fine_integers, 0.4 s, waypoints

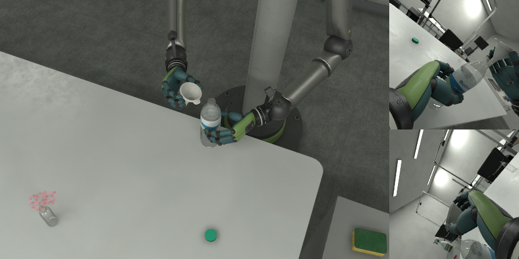R 619 274 1017, -11 96 24, 99 9 10, 54, tips 15 13 124, 21 85 125, 4 80 125, -12 76 122, -28 78 109. L 562 310 859, 61 -78 -13, -79 -62 0, 55, tips 16 -12 124, 21 -82 125, 4 -82 125, -12 -82 122, -28 -79 109. Camera 1042 894 1930, -33 -46 -83, -81 59 -1
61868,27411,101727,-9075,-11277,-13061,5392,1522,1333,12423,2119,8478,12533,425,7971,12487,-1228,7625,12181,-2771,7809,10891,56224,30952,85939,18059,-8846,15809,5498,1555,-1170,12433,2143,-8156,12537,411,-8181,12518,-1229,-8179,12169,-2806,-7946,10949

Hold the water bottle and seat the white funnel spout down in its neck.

61457,29171,104270,-8286,-8478,-12852,3922,1627,2322,12322,2083,7612,12509,426,7823,12469,-1232,7661,12177,-2736,7874,10912,56200,30990,85749,18086,-8814,15763,4022,1520,-1966,12352,2097,-7685,12457,394,-7900,12484,-1227,-8126,12156,-2799,-8011,10952
